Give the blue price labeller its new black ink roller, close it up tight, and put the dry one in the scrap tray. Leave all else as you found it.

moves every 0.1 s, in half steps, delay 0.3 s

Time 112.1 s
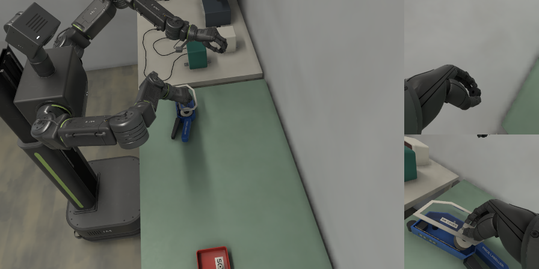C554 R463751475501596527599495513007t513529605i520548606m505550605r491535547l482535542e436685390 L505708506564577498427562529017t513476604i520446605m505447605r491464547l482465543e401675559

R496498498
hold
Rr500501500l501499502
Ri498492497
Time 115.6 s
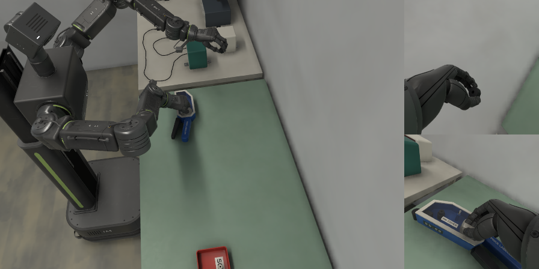C554 R462759475500595531599496514007t513529605i520549606m505549605r492536547l483533544e437691387 L505709506564577498427562529017t512476604i520446605m505447605r491464547l482465543e401675559

hold
hold
hold
hold
Rt501508498i499496499m500497499l500499501 L492504497498492504500t502486496m500506498
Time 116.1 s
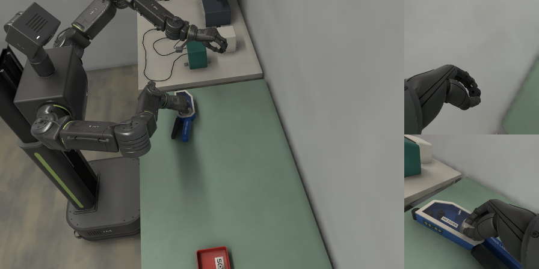C554 R461759475501595531599494514007t513530605i520549606m505549605r492536547l483533544e437692387 L505709506564577498427562529017t512476604i520446605m505447605r491464547l482465543e401675559

Rt499500500i500499500m500499500l500500501 L485508492495484507500
Rt500499500i500501500m500501500l500501500 L478516487490474513500
Rt500499500i500501500m500502500l500501500 L474520482487466516500
Rt500498500i500502500m500503500 L470524481487460519500e519478463
R499496498t500498500i500503500m500503500 L470524481486458520500
R499486498t500494499i500507499m500506500r500498502l500500501 L468524480487456522500
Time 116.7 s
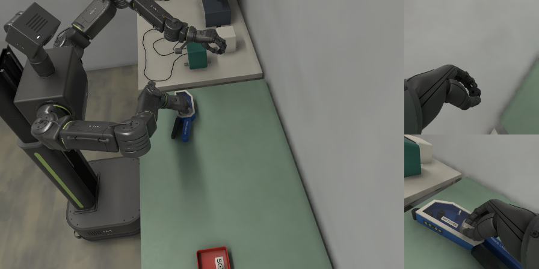C554 R461759475501595531599494514010t513528605i520551606m505550605r492536547l482534545e437692387 L503710505561579501422559520017t513476604i520446605m505447605r491464547l482465543e402673557

R497476497t500495499i500505499m500504500r500499502e496482498 L467526483487456522500
R499464483506496500500t500497500r500498505l500500501e487476472 L466526482487456522500
R500458466513492502500r500500504l500500501 L468528480486458520500
R502464441522486507500r500500503l500500501 L468526480486458520500
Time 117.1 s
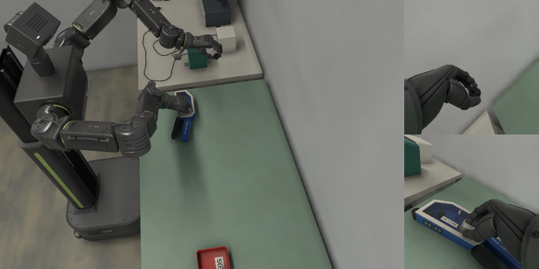C554 R461758475501595531599494514019t513524605i520555606m505555605r492535548l482534545e436691387 L499715502551586507414551496017t513476604i520446605m505447605r491464547l482465543e405670551

R504476418530480511500r500500502l500500501 L470526481486456520500e525494452
R504492400534476513500l500500501 L472524482487456522500e520486446
R503502392537474513500r500500502l500500501 L473524484487456522500e517478440
R501516397539476512500l500500501 L473522486487458522500e513476439
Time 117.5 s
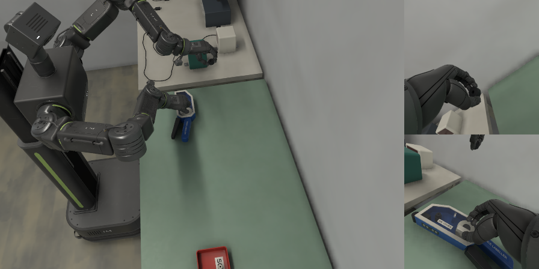C554 R462752467496591540598495520022t513522605i520557605m505557605r492534553l482534547e431689374 L493720500537592511413538469017t513476604i520446605m505447605r491464547l482465543e409669544

R501528409536478511500l500500501 L474522488486456520500e511478438
R501540439525486508500r500499501l500500501e461528452 L475520490486456520500e511480438
R501546467514492504500l501499502e483538477 L475522490484456521500e509484440
R499544490e499540493 L475520490484458521500e509488443
